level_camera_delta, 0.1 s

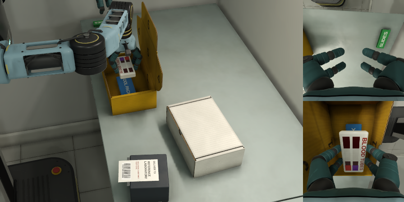R -104 888 1147, 0 100 0, -97 0 -25, 51, tips 19 -33 131, 19 34 131, -19 34 131, -19 -33 131. L -204 865 1484, 1 100 -3, -27 4 96, 34, tips 19 25 109, 19 -25 109, -19 -25 109, -19 24 109. Base. Camera 1003, -1 68 73, 100 1 0

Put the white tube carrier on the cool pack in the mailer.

R500509500500500500485t500510498i500484497m500484497r500515497 L500500500500500500499t500500500i500499500m500500500r500500500 B500500500
